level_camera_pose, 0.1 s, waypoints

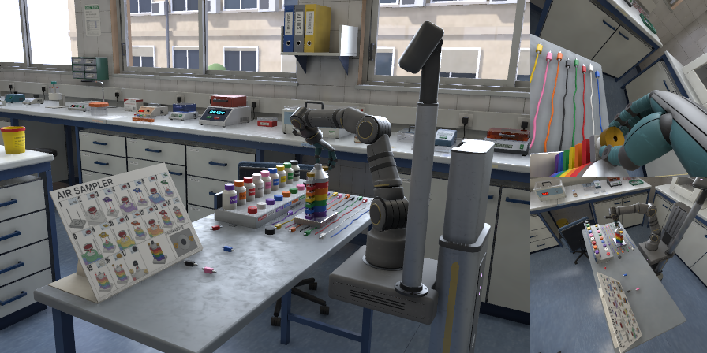R 228 410 1845, 0 100 0, 95 0 31, 21, tips 12 22 104, 17 55 106, 3 56 105. Base. Camera 606, 0 24 97, 100 -1 0
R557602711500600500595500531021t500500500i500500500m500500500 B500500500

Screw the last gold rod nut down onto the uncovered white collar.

R557603711500600500599500516007t502519494i499485495m501494497
